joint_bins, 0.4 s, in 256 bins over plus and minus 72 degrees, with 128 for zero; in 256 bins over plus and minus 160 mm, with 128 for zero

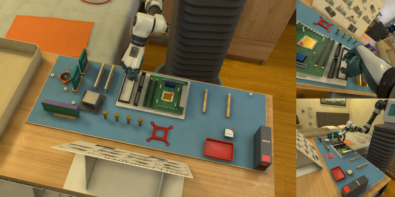R joints 5 17 105 3 -76 26, 465 -347 77, 0 2 -100, 93 -36 0, 22, tips 15 28 124, 24 66 126, 6 65 125, -10 40 66, -21 39 59. Torso joints 454. Base. Camera 1275 -331 1113, -55 3 -83, -2 100 5

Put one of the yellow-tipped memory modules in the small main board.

132 125 121 110 121 153 59 128 128 128 128 128 128 128 128 128 128 128 128 128 128 128 128 128 128 128
